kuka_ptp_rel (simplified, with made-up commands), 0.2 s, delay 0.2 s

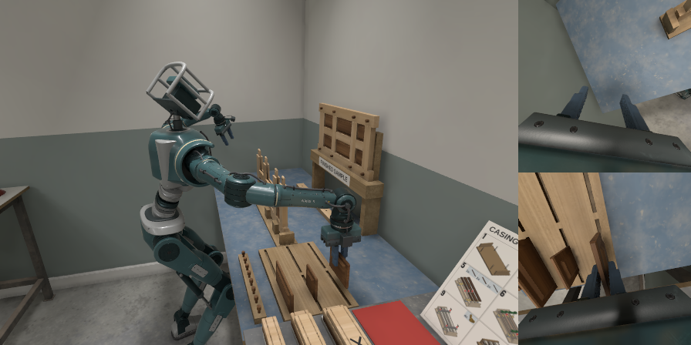R joints 109 89 -117 65 94 -83 -99, 339 -678 118, 0 -1 -100, 97 -26 0, 15. L joints 103 86 -79 122 84 -94 -21, 407 400 291, 40 11 -91, -74 -55 -39, 59. Torso joints 330. Base. Camera -222 -1267 692, 42 85 -33, 89 -45 -3

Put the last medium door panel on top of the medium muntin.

R: GRIP(0.2)
